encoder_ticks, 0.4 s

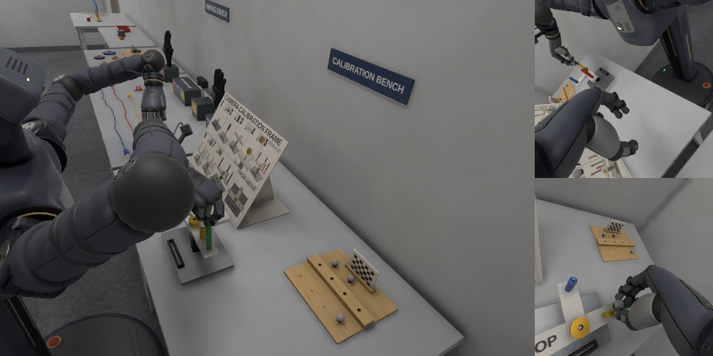R joints 142 35 -112 131 101 -98 131, 390 -172 168, 1 0 -100, 68 -74 0, 8, tips 15 34 124, 24 59 126, 6 56 125, -10 43 56, -22 42 51. L joints 110 75 -88 101 137 -101 -73, 385 328 171, 0 0 -100, 35 94 0, 46, tips 15 -16 125, 24 -77 125, 6 -77 125, -10 -41 66, -21 -39 60. Torso joints 540. Base. Camera 191 -737 683, 44 70 -55, 87 -49 8
3669,2450,769,3542,3199,935,3540,8,15,34,124,24,59,126,6,56,125,-10,43,56,-22,42,51,3304,2899,1041,3192,3610,894,1222,46,15,-16,125,24,-77,125,6,-77,125,-10,-41,66,-21,-39,60,540,0,0,2048

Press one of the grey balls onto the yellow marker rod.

3668,2448,780,3557,3206,942,3536,0,18,51,118,21,48,122,6,50,122,-10,43,56,-21,41,51,3305,2900,1041,3193,3610,894,1221,46,15,-16,125,24,-77,125,6,-77,125,-10,-41,66,-21,-39,59,540,0,0,2048
